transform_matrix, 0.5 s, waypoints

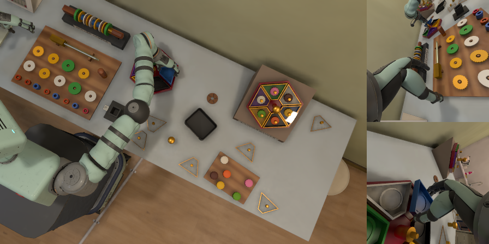R 658 -272 62, -25 -5 -97, 21 -98 0, 60, tips 13 3 104, 20 75 105, 6 76 105. L 511 335 148, 0 0 -100, -55 84 0, 68, tips 13 1 104, 20 -79 105, 6 -80 105. Base. Camera 304 -505 1279, 15 5 -99, 46 -89 2
right matrix: 0.947 0.206 -0.247 0.658 0.199 -0.979 -0.054 -0.272 -0.253 0.002 -0.968 0.062; gripper: 0.060; thumb: 0.013 0.003 0.104; index: 0.020 0.075 0.105; middle: 0.006 0.076 0.105
left matrix: -0.838 -0.545 0.003 0.511 -0.545 0.838 0.001 0.335 -0.003 -0.001 -1.000 0.148; gripper: 0.068; thumb: 0.013 0.001 0.104; index: 0.020 -0.079 0.105; middle: 0.006 -0.080 0.105
base: 0.000 0.000 0.000

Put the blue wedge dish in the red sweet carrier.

right matrix: 0.946 0.216 -0.241 0.655 0.209 -0.976 -0.056 -0.273 -0.247 0.002 -0.969 0.058; gripper: 0.045; thumb: 0.015 0.022 0.103; index: 0.019 0.065 0.105; middle: 0.006 0.068 0.104
left matrix: -0.839 -0.544 0.004 0.511 -0.544 0.839 0.008 0.336 -0.007 0.004 -1.000 0.148; thumb: 0.013 0.000 0.104
base: 0.000 0.001 0.000
